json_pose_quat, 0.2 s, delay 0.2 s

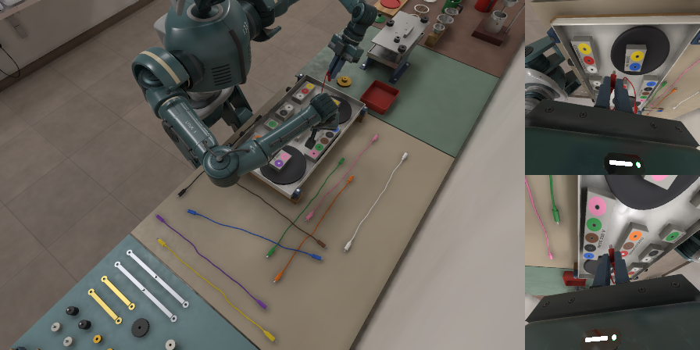R 410 54 135, -22 38 -90, -86 -50 -1, 9. L 328 281 157, -12 -43 -89, 97 -25 0, 9. Base. Camera 681 -568 924, -32 41 -86, 79 62 0
{"right": {"position": [0.410, 0.054, 0.135], "rotation": [0.115, -0.845, 0.485, 0.194], "gripper": 0.009}, "left": {"position": [0.328, 0.281, 0.157], "rotation": [0.139, 0.771, 0.594, -0.183], "gripper": 0.009}, "base": [0.000, 0.000, 0.000]}

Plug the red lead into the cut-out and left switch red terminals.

{"right": {"position": [0.364, 0.094, 0.144], "rotation": [0.169, -0.816, 0.470, 0.291], "gripper": 0.000}, "left": {"position": [0.269, 0.280, 0.153], "rotation": [0.204, 0.749, 0.568, -0.274], "gripper": 0.000}}
